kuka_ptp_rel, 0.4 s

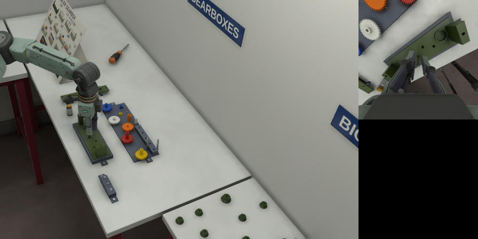R joints -37 102 81 118 -105 -92 -25, 609 -170 868, 0 0 -100, -85 -53 -1, 16. Torso joints 591. Base. Camera -121 -1043 1921, 63 41 -66, 61 -78 9

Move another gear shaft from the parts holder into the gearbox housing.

PTP_REL {A1 2.59, A2 4.20, A3 -3.94, A4 -5.56, A5 -5.17, A6 -3.23, A7 1.37}
